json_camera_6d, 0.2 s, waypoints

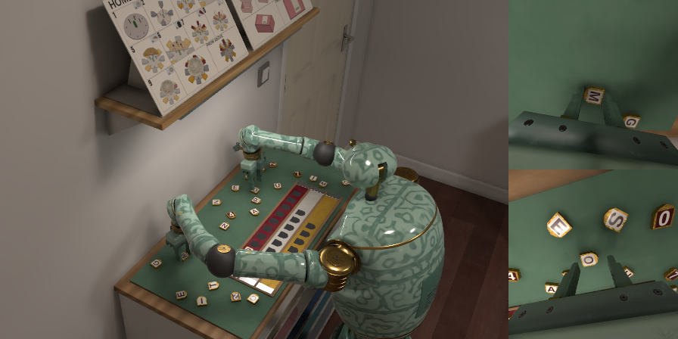R 6 51 2177, 10 83 54, 51 -51 69, 51. L -239 289 1890, -3 80 60, -67 44 -60, 34. Base. Camera 1407, 3 -79 -61
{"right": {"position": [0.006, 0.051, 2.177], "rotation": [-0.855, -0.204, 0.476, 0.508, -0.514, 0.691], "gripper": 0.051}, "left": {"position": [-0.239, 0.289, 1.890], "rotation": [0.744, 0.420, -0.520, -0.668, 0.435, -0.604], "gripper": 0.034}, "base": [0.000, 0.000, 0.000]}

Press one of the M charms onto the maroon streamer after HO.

{"right": {"position": [0.006, 0.051, 2.177], "rotation": [-0.855, -0.204, 0.476, 0.508, -0.514, 0.691], "gripper": 0.051}, "left": {"position": [-0.240, 0.289, 1.889], "rotation": [0.743, 0.421, -0.520, -0.668, 0.435, -0.604], "gripper": 0.000}, "base": [0.000, 0.000, 0.000]}
